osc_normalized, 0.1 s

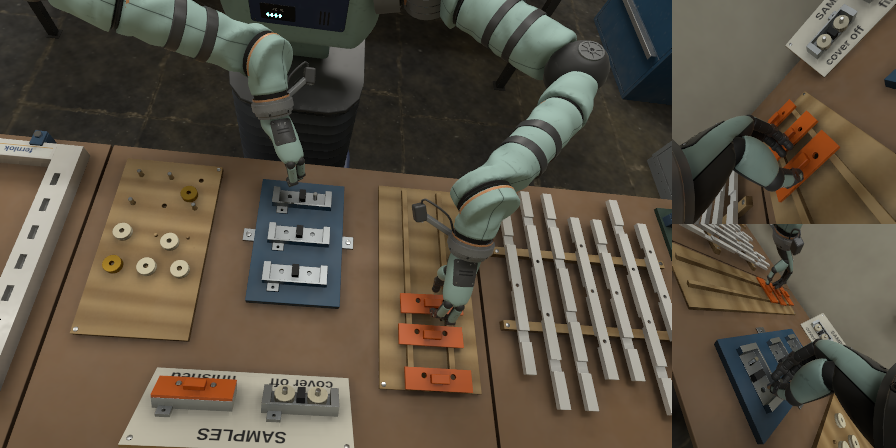R 429 18 71, 4 2 -100, 92 39 5, 1, tips 13 34 103, 20 47 105, 6 48 105. L 634 282 50, 0 -1 -100, -100 -3 0, 26, tips 12 -20 104, 20 -58 105, 5 -59 106. Camera 816 52 677, -44 8 -90, -5 99 11

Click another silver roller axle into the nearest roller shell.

[0.010, -0.008, -0.027, 0.033, -0.080, 0.000, 1.00, 0.000, 0.000, 0.000, 0.000, 0.000, 0.000, 0.000, 0.000, 0.000, 0.000, 0.000, 0.000, 0.000, 0.000, 0.000, 0.35, 0.000, 0.000, 0.000, 0.000, 0.000, 0.000, 0.000, 0.000, 0.000]
